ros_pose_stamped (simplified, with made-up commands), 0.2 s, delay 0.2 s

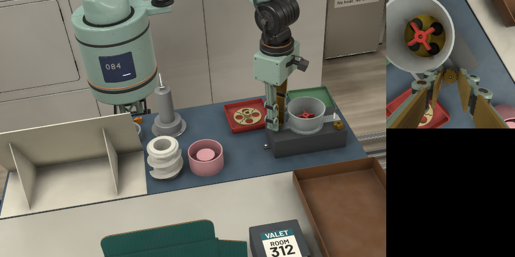R 677 473 102, 0 0 -100, 74 -67 0, 30. Camera 1817 169 1037, -78 4 -63, 13 99 -10
pose: {position: {x: 0.6769, y: 0.4733, z: 0.1022}, orientation: {x: 0.914, y: 0.405, z: -0.001, w: 0.002}}
gripper: {position: 0.0303}

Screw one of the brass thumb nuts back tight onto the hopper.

pose: {position: {x: 0.6774, y: 0.4732, z: 0.1017}, orientation: {x: 0.780, y: 0.626, z: 0.001, w: -0.001}}
gripper: {position: 0.0401}
